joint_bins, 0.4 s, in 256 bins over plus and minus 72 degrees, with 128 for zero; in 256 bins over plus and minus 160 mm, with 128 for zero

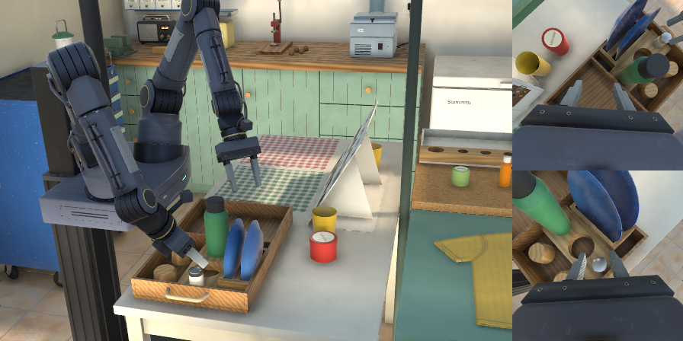R joints 48 27 0 113 38 38 -132, 385 -367 109, 38 46 -80, 77 -64 -1, 44. L joints -40 41 -3 110 -29 14 12, 428 -102 183, 31 -37 -88, -77 -64 0, 58. Torso joints 590. Base. Camera 894 -1523 844, -27 88 -38, 96 28 -4

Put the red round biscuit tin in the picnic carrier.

114 112 123 129 116 135 153 194 128 128 128 128 128 128 128 134 128 128 128 128
